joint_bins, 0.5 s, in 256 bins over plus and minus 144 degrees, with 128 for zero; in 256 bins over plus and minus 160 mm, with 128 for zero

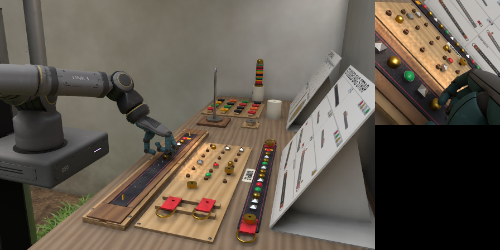R joints 78 73 94 139 -112 64 72, 432 31 801, 2 0 -100, 100 2 2, 15, tips 14 19 91, 15 57 89, 5 37 62. Torso joints 433. Base. Camera 778 -741 1140, -32 91 -28, 94 33 1

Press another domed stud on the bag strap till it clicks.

118 126 128 115 132 129 125 55 128 128 128 128 127 127 128 128 128 128 128 128 128
